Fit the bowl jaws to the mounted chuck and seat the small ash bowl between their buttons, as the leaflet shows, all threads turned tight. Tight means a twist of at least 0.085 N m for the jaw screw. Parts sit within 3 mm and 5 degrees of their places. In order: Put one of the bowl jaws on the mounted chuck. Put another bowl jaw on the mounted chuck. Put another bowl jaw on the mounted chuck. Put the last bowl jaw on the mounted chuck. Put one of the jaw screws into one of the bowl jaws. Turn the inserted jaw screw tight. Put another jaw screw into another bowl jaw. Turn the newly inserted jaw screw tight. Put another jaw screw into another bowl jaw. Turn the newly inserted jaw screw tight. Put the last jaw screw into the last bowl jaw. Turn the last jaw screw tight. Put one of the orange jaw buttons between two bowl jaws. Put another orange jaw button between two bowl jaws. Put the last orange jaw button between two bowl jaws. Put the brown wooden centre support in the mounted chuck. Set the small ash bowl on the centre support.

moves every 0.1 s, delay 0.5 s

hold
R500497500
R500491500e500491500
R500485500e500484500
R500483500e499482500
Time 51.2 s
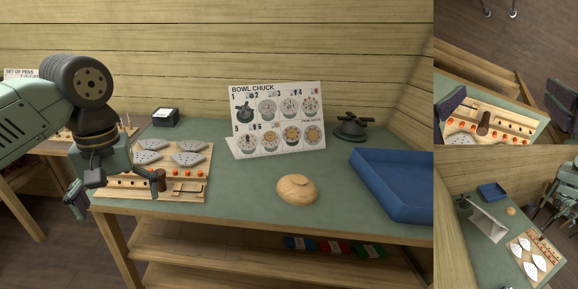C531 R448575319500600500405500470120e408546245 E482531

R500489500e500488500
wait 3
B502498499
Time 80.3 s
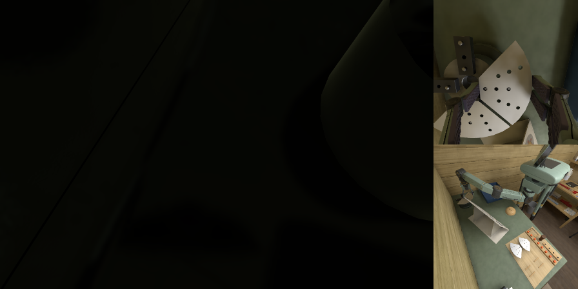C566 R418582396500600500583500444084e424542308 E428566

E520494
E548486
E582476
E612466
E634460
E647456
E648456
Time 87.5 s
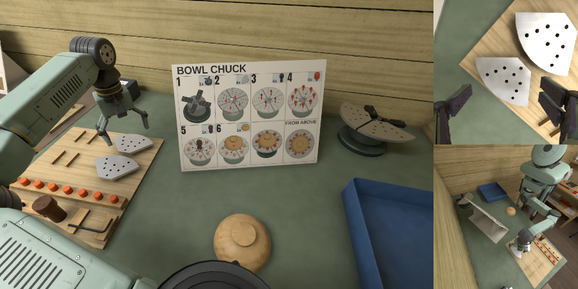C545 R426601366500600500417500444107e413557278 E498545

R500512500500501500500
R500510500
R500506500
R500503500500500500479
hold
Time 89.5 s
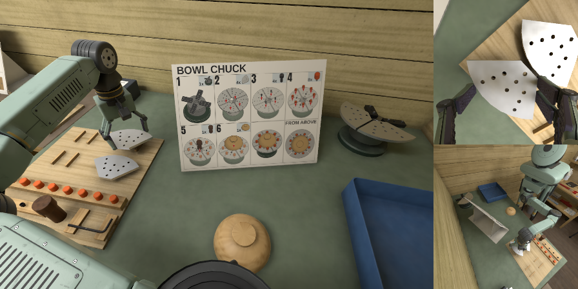C545 R427600364500600500426500432097e413557276 E498545

R508479479499465499500
R508481479500465499500
R509482479500466500500
R509482478499465500500e501491484
R509483479499466499500e498500487
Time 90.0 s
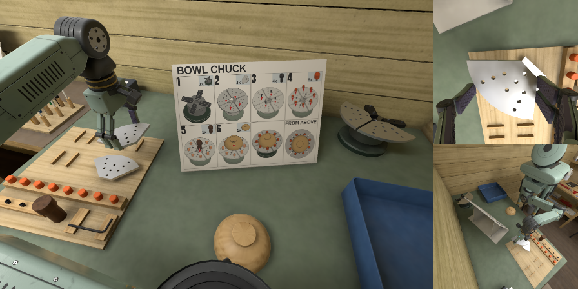C545 R432588353499600500481500402097e412547267 E498545

R508485480500466499500e498501487
R508486480500466499500e499500487
R508487479499466500500e499501488
R508490482499470500500e501497488
R507494485499474499500e500498489
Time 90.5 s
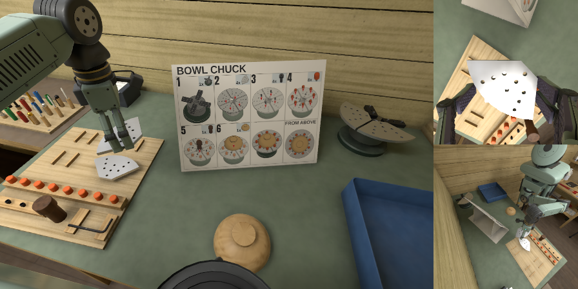C545 R437578341499600500545501411097e414539257 E498545

R505499489500481499500e499501491
R503504492500487500500
hold
hold
hold
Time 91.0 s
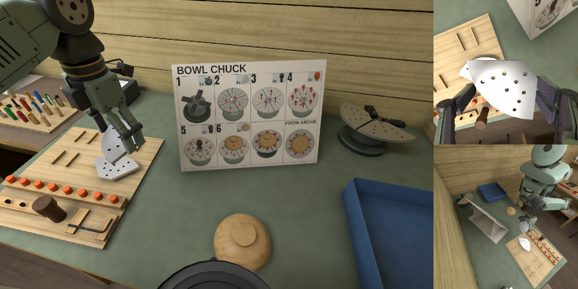C545 R441571331500600500588501452097e414538249 E498545

Re498505502
Re495512506
hold
R500500500e497506503
hold
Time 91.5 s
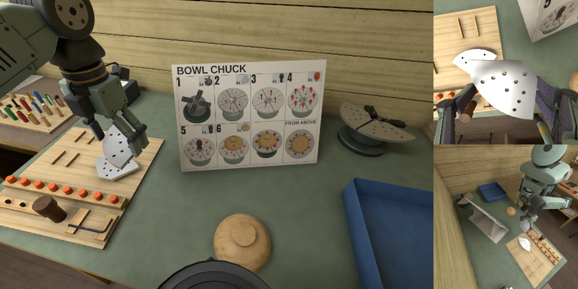C545 R443572328500600500594500466097e413538246 E498545

hold
hold
R500499500500499500500 B500499499
B499495493
B497489483
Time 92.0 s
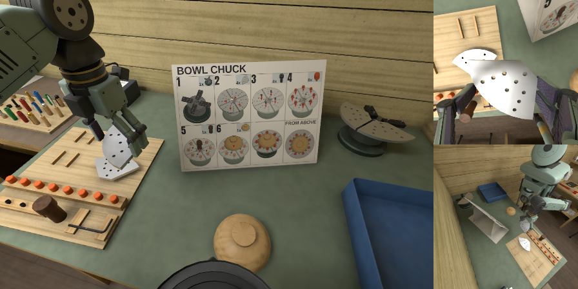C545 R442572328500600500594500466097e412542248 E498545

B494482471
B492476461
B491471453
B489467446
B487463440
B486461436
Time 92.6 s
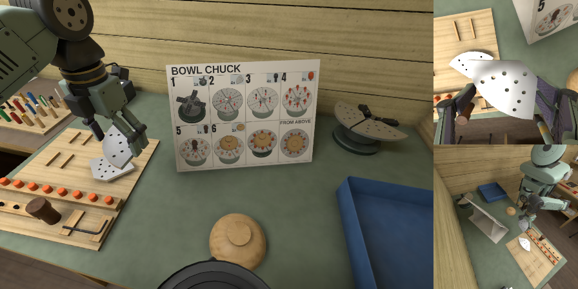C545 R442573328500600500594500467097e414542249 E498545

B486460434
B487461437
B487462439
B488465443
B490469449
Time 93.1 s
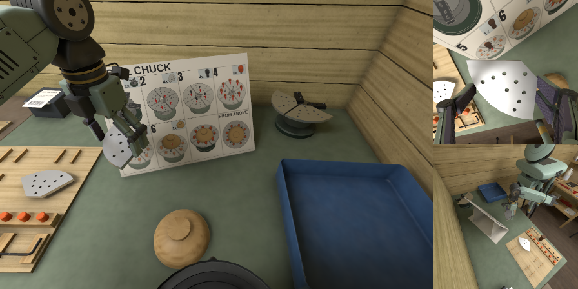C545 R443573328500600500594500467097e412542248 E498545

B492474457
B494480467
B495486477
B498494489
hold
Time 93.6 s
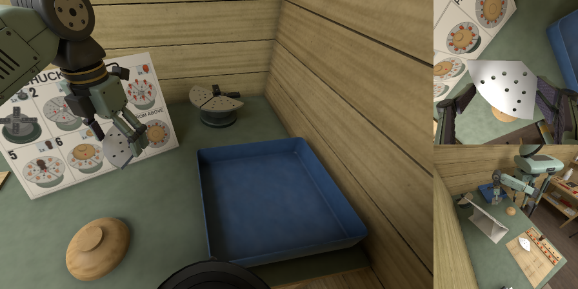C545 R442572328500600500594500467097e411542248 E498545

hold
hold
hold
R502500506500494500500
R505501513500488500500
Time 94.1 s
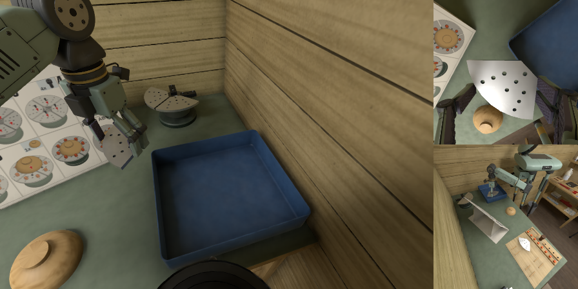C545 R442572328499600500594501467097e411542248 E498545

R508501521500480500500
R511501528500472500500e506490525
R513502532500468500500e506496532
R514503535500466500500e509493533
R514503536501465500500e513487530
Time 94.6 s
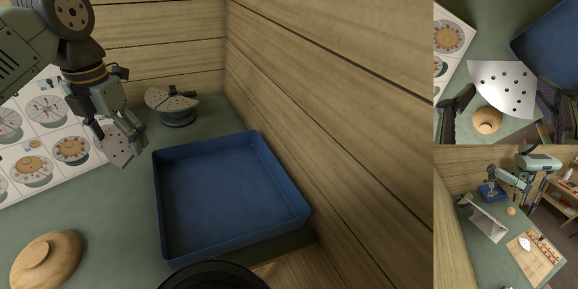C545 R443573329500600500596500471097e412542249 E498545

R514502536501464500500e514487530
R513502536501464500500e511499534
R513503536501465501500e512501535
R514504536500465501500e514504535
R514503535501465500500e514506535
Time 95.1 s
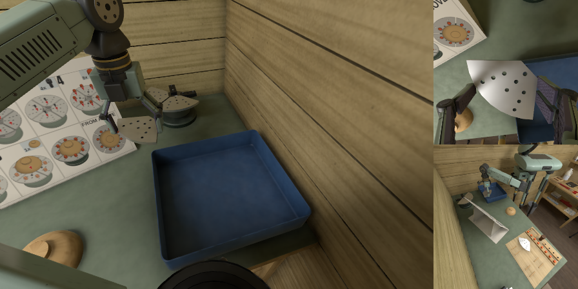C545 R449574344500600499598500522097e416537263 E498545

R514503536501465500500e517503532
R513504536501464500500
R514504536501464500500
R514504535501465500500
R514504536501465500500
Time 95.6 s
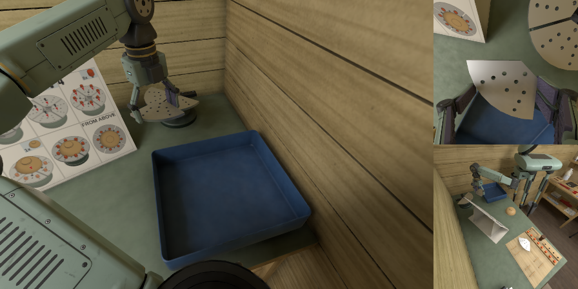C545 R457576366500600499558501582097e425535286 E498545

R514505537500464500500
R514506536500465500500
R514507536501465501500
R513507535501465501500
R513507534501466500500
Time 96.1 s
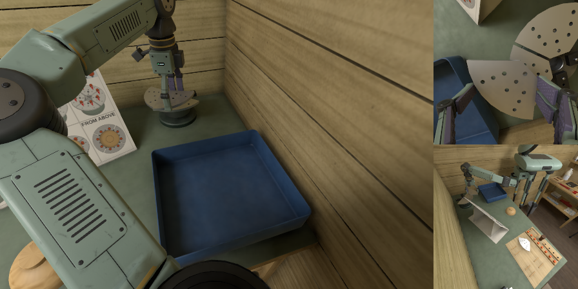C545 R463578383500600500501500600097e435534299 E498545

R511509530501471500500
R509510525501476501500
R506510518501482501500
R504509512500488500500
R501506506
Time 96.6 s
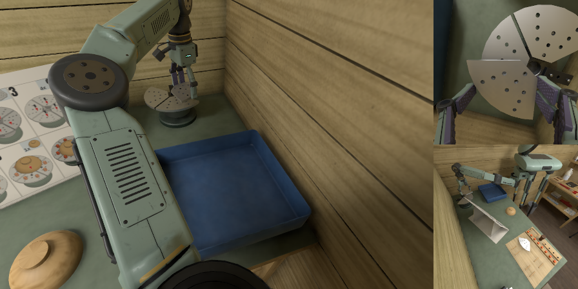C545 R471581403500600499438501578097e452537316 E498545

hold
R500500500501500501500
hold
R500499500500500500500
hold
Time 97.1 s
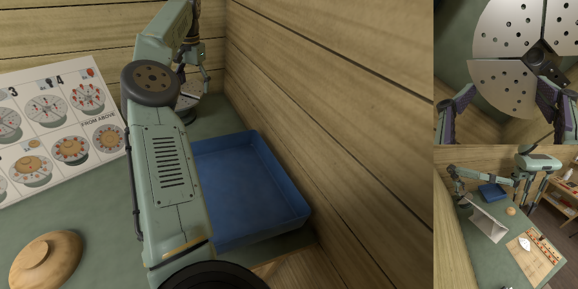C545 R475586415500600500411501546097e468544327 E498545

hold
hold
R498500500
R496502500
R497504500500499500500
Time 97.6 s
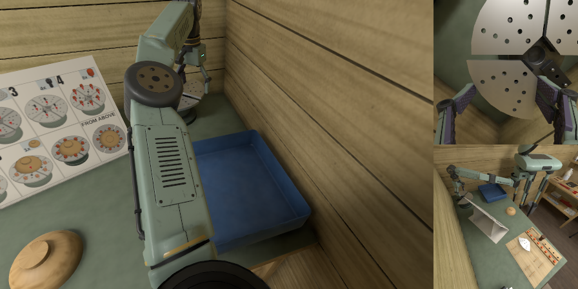C545 R475587415500600500411500546097e468544327 E498545

R499504500
R500504500
R500505500
R500504500
hold
hold
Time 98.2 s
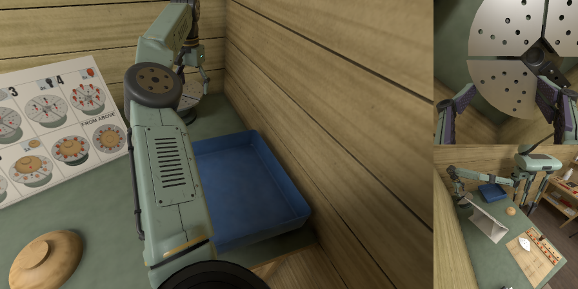C545 R474588415500600500411500546097e467545327 E498545

R500500500
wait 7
R500500500500500500510
hold
hold
hold
hold
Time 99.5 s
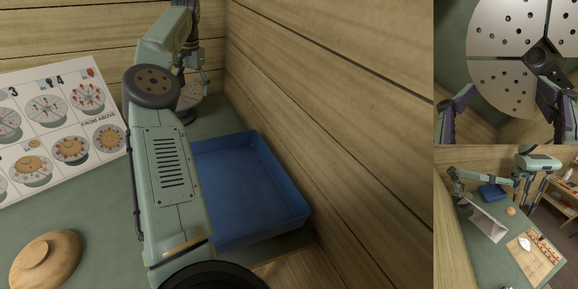C545 R474589415500600500411500545097e466545327 E498545

R500496500
R499491500
R496486494500502500500
R490485486500504500500
R479483473500508500500
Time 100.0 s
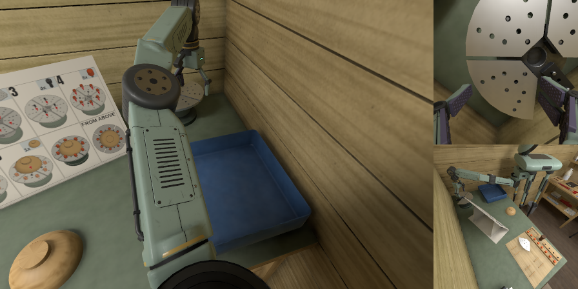C545 R474589415500600500411500545107e466545327 E498545

R471482461500512499500
R466482453500514499500
R464484450499515499500
R463486448499515500500e456489452
R462487448499515500500e458498453
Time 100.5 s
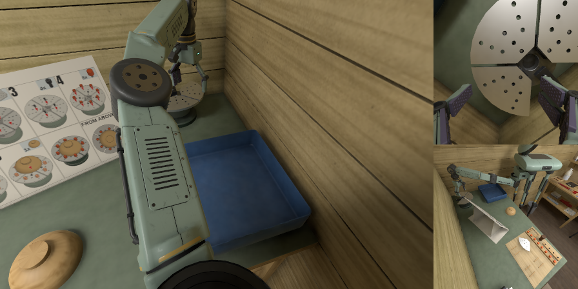C545 R471584411499600500413499549107e464542324 E498545

R461488448499516499500e463500452
R461489448498516499500e470499450
R463489448498515499500e476498451
R463490448499515500500e475509454
R461490446499516500500e474518455
